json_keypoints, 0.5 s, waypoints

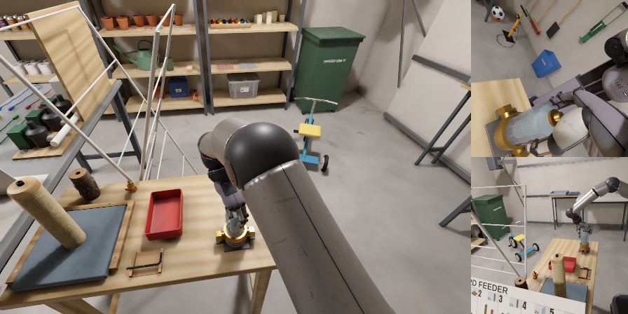R 468 -119 143, 0 0 -100, -97 -24 0, 61, tips 12 3 104, 20 76 106, 5 76 105, -9 34 54. Base. Camera 132 -24 652, 73 -21 -66, -28 -96 0
{"arm": {"points": [468.6, -119.5, 262.7, 507.5, -109.8, 142.5, 429.0, -129.0, 142.8], "thumb": [12.1, 2.5, 104.2], "index": [20.2, 75.7, 105.6], "middle": [5.3, 76.0, 105.5], "ring": [-8.6, 33.8, 54.2]}, "base": [0.0, 0.0, 0.000]}

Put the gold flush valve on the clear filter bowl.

{"arm": {"points": [468.3, -119.5, 297.0, 506.3, -106.5, 177.0, 430.5, -132.2, 176.9], "thumb": [12.4, 2.7, 104.2], "index": [20.1, 75.5, 105.6], "middle": [5.2, 76.0, 105.5], "ring": [-8.7, 33.6, 55.5]}}
